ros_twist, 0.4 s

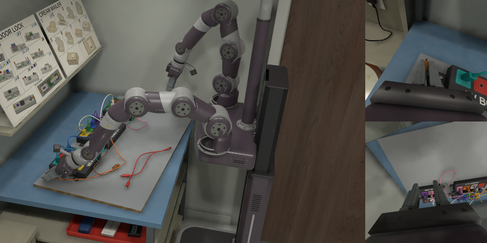R 335 -259 208, 25 -2 -97, 8 100 0, 36. L 692 353 45, 78 13 -61, 17 -99 0, 11. Base. Camera -17 1504 1074, 13 -85 -51, -98 -19 6

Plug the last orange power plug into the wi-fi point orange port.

right_twist: {linear: {x: -0.001, y: 0.000, z: 0.000}, angular: {x: 0.00, y: 0.00, z: 0.00}}
right_gripper: {position: 0.036}
left_twist: {linear: {x: -0.051, y: -0.014, z: 0.158}, angular: {x: -0.50, y: -0.02, z: 0.33}}
left_gripper: {position: 0.000}
cmd_vel: {linear: {x: 0.000, y: 0.000}, angular: {z: 0.000}}
